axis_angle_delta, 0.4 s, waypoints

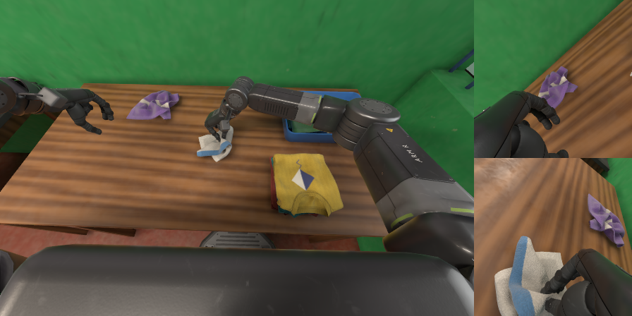R 471 77 47, -4 -15 -99, 26 95 -16, 0, tips 9 36 124, 24 46 124, 8 53 128, -11 43 56, -22 42 51. L 397 397 204, 0 0 -100, -99 11 0, 37, tips 15 -21 124, 24 -73 125, 6 -73 125, -10 -40 66, -22 -39 60. Base. Camera 80 4 567, 50 1 -87, 2 -100 0

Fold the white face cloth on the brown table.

right position: 0.0 -0.3 -0.1; rotation: 0.68 -0.22 0.70 1.3; thumb: 0.9 3.3 -1.5; index: -0.5 -1.3 -0.6; middle: -0.4 -2.0 -1.3; ring: 0.0 0.0 0.0; little: 0.0 0.0 0.0
left position: 0.0 0.0 0.0; gripper: 3.7; thumb: 0.0 0.0 0.0; index: 0.0 0.0 0.0; middle: 0.0 0.0 0.0; ring: 0.0 0.0 0.0; little: 0.0 0.0 -0.1
